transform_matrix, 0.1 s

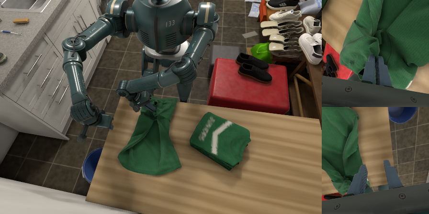R 577 -152 1002, -15 0 -99, 1 -100 0, 35. L 389 -2 861, -1 55 -83, 21 -81 -54, 5. Base. Camera 837 200 1738, -46 -16 -87, -19 98 -8
right matrix: 0.988 0.013 -0.153 0.577 0.013 -1.000 0.001 -0.152 -0.153 -0.003 -0.988 1.002; gripper: 0.035
left matrix: 0.977 0.213 -0.013 0.389 0.185 -0.812 0.553 -0.002 0.107 -0.543 -0.833 0.861; gripper: 0.005
base: 0.000 0.000 0.000

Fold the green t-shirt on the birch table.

right matrix: 0.988 0.013 -0.153 0.577 0.013 -1.000 0.001 -0.151 -0.153 -0.003 -0.988 1.002
left matrix: 0.977 0.213 -0.013 0.389 0.185 -0.812 0.553 -0.003 0.107 -0.543 -0.833 0.861; gripper: 0.014
